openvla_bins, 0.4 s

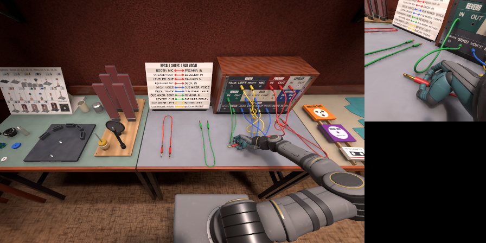R 301 140 824, -51 64 58, -20 -74 64, 1, tips 15 28 90, 16 47 91, 5 37 56. Base. Head 0 49. Camera 709, 0 -66 -75

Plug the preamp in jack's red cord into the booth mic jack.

129 123 123 128 128 128 1 128 128 128 128 128 128 128 129 126 128 128 128 128 128
